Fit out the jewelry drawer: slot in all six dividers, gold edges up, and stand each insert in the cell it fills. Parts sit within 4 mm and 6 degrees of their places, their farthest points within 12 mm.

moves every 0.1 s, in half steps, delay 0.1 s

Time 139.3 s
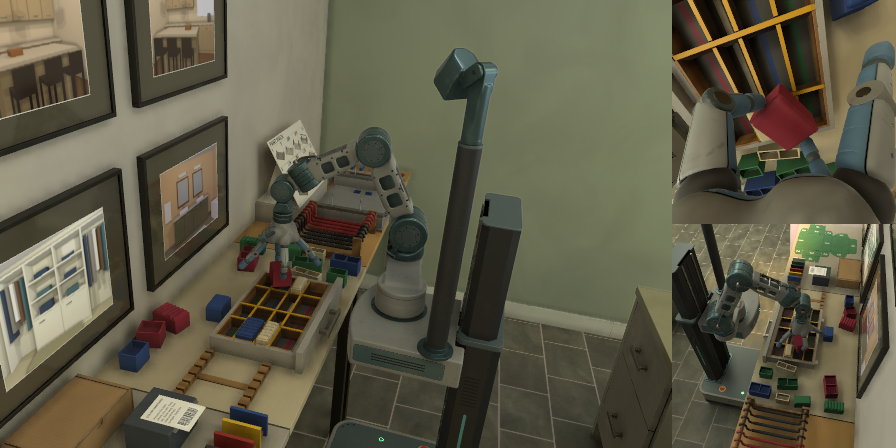C524 R478708635500600500479500598073t500454657i619500643m500547658r384500645e537606630

R596498499500538498500
R580500500500538498500
R566500498498538500500
R546502500498534500500
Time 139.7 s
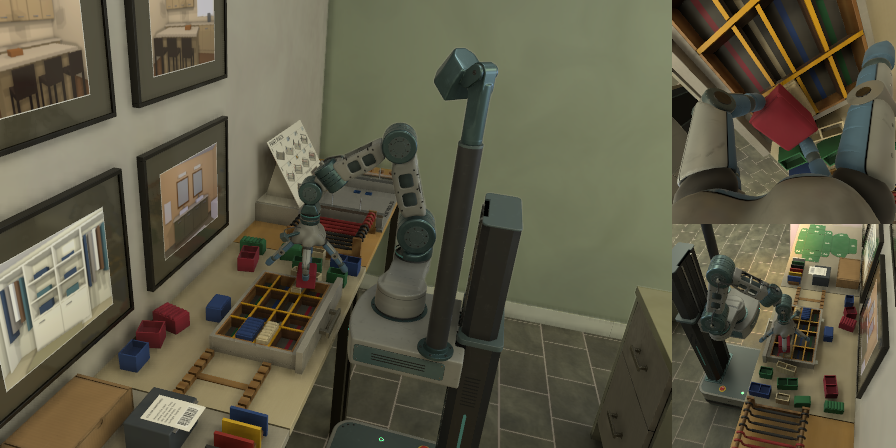C524 R497708635500600500507500600073t500454657i619500643m500547658r384500645e554601628

R532504500500528498500
R518512501500518498500
R508518500500508498500
R502518500
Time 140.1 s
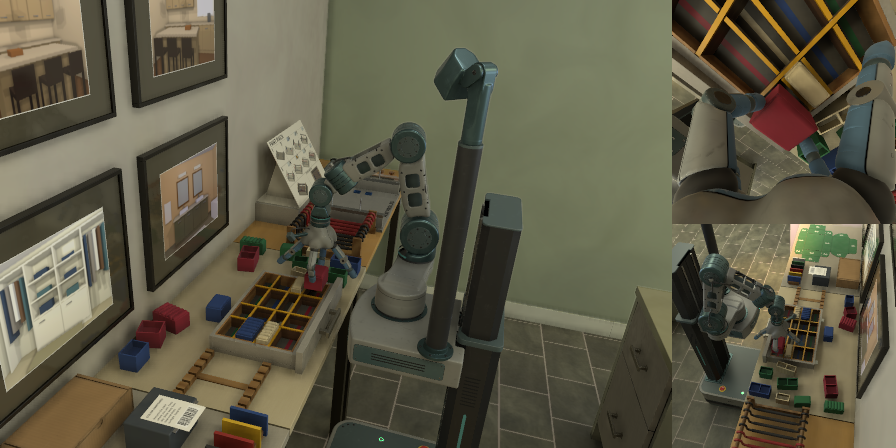C524 R503709635500600500525500597073t500454657i619500643m500547658r384500645e560600627

R498512500
R500504500500500500500
R500500500
hold
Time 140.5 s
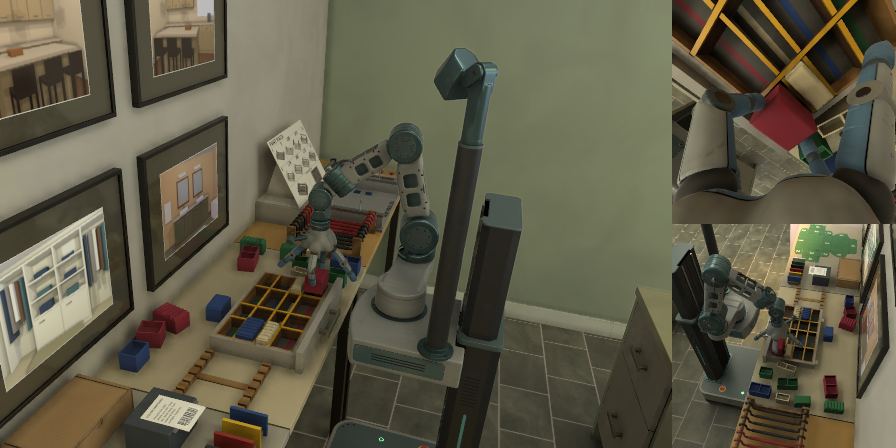C524 R503712635500600500525500597073t500454657i619500643m500547658r384500645e558601628

hold
hold
R498502500502502500500
R498508500
R500522498
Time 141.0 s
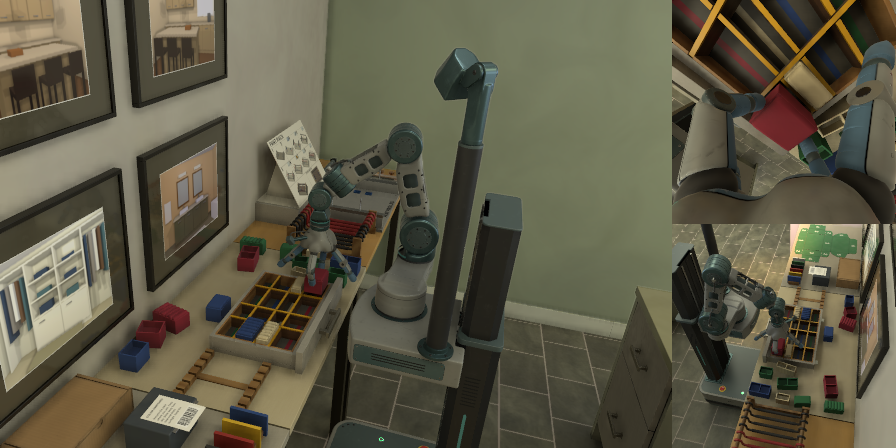C524 R503712635500600501526499597073t500454657i619500643m500547658r384500645e558601628

R500534500
R500540500
R500538500
R500526500
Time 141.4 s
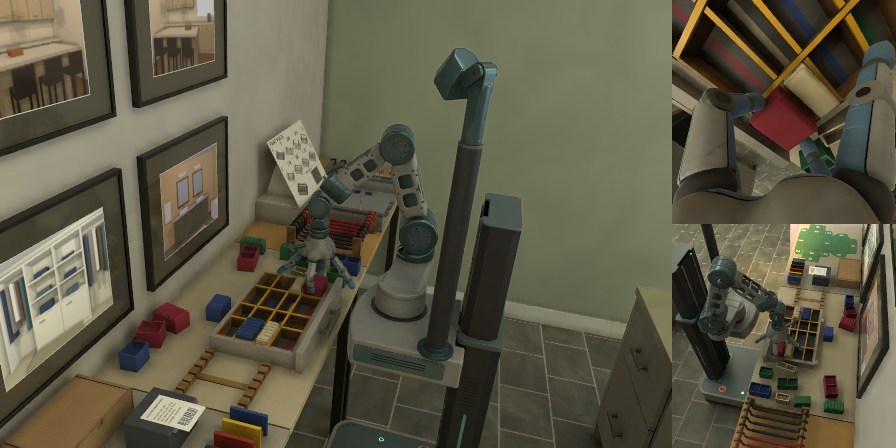C524 R503719635501600501526499597073t500454657i619500643m500547658r384500645e553602628

R500514500
hold
hold
Rt500502500m500497500r501500501
